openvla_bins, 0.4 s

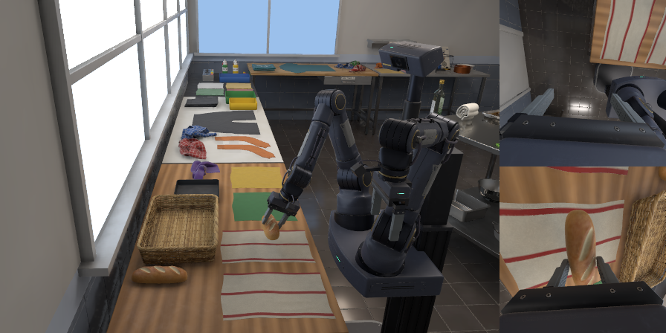R 84 214 1558, -42 80 44, -91 -34 -24, 52. L 329 136 1008, -2 92 39, -7 -39 92, 110. Base. Camera 905, 2 -92 -39

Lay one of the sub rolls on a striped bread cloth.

136 152 138 149 133 132 115 128 128 128 128 128 128 255 128 128 128
